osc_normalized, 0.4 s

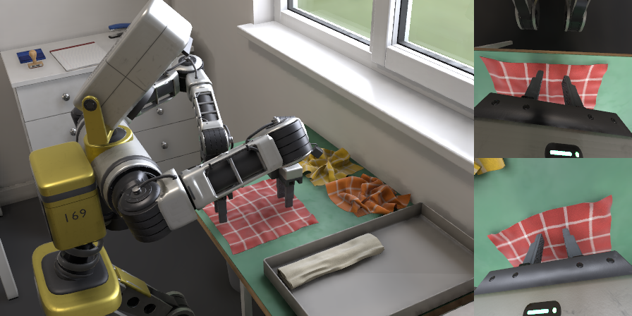R 470 -1 24, -1 0 -100, -9 -100 0, 38. L 290 17 29, 0 -1 -100, 19 98 0, 38. Base. Camera -143 -1078 875, 35 79 -50, 90 -43 -5

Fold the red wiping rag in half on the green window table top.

[0.105, 0.062, -0.036, -0.004, -0.008, 0.166, 0.23, 0.013, -0.068, -0.039, 0.008, 0.016, 0.254, 0.26, 0.000, 0.000, 0.000]
